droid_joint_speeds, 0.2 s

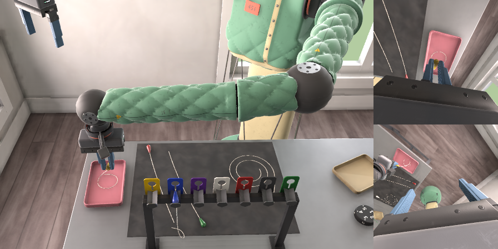R joints 115 47 -102 88 -74 97 -140, 845 -325 403, 0 0 -100, 0 -100 0, 110. L joints 91 13 -97 71 93 -83 98, 912 -76 111, -1 0 -100, 64 -77 0, 12. Torso joints 686. Camera 1308 477 840, -61 -43 -67, -59 81 1

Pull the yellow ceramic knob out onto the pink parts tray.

[0.01, 0.00, 0.00, -0.01, 0.00, 0.01, 0.00, 0.00, -0.16, -0.05, -0.03, -0.21, -0.10, 0.11, -0.15, 1.00, -0.008]
